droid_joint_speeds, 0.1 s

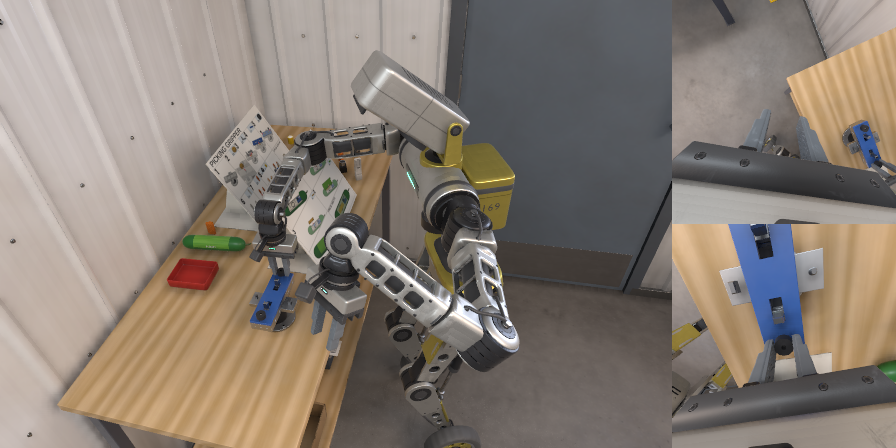R joints 87 10 -92 76 -92 87 -4, 478 0 949, -1 -1 -100, 94 -34 -1, 24. L joints 102 79 -65 109 -93 115 -124, 385 424 1182, 28 17 -95, 50 -87 -1, 37. Torso joints 439. Base. Camera 388 966 1883, -6 -77 -63, -99 14 -7

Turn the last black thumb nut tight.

[-0.02, 0.04, 0.03, 0.04, -0.01, 0.00, 1.96, 1.00, 0.00, 0.00, 0.00, 0.00, 0.00, 0.00, 0.00, 0.66, 0.000, 0.000, 0.000, 0.00]
